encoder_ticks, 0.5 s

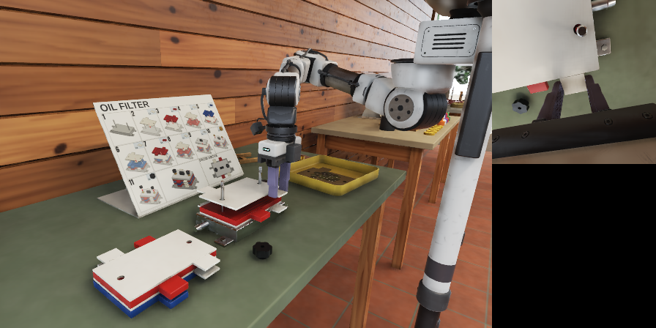R joints 20 104 -89 137 100 -80 116, 453 247 81, 0 0 -100, 0 -100 0, 35. Torso joints 590. Base. Camera 96 832 346, 59 -76 -29, -79 -62 2
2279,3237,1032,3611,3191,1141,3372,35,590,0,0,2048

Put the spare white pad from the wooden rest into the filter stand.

2269,3223,984,3613,3147,1162,3382,50,591,0,0,2048
